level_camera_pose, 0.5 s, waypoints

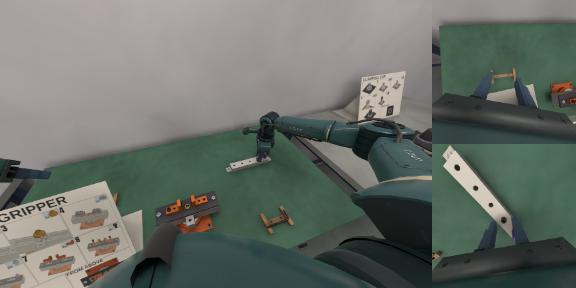R 211 528 478, 0 100 1, 14 -1 99, 32. L -488 322 225, 1 87 49, 100 -1 0, 48. Base. Head -17 43. Camera 1426, 0 68 73, 100 0 0
R553632370500600501514499599032 L378580306501587549600499500048 B500500500 E500500

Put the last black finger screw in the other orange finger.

R552635369500600501514499599032
